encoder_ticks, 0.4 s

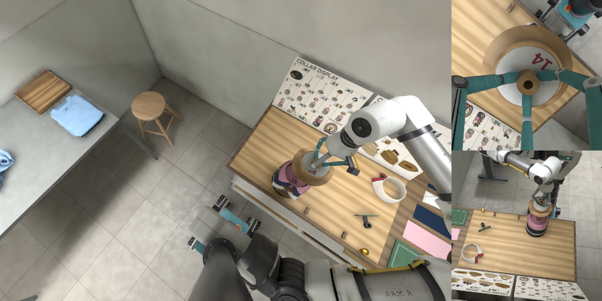R joints 132 42 -105 104 -60 96 139, 428 -123 370, 0 -1 -100, -18 98 -1, 25, tips 0 -18 199, 18 11 199, -15 9 199. Torso joints 338. Base. Camera 63 25 1037, 29 21 -93, 58 -82 -1
3552,2527,851,3228,1366,3139,3626,25,0,-18,199,18,11,199,-15,9,199,338,0,0,2048

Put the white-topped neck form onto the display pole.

3552,2525,847,3232,1369,3128,3659,10,0,1,193,-6,-6,189,8,-5,189,338,0,0,2048
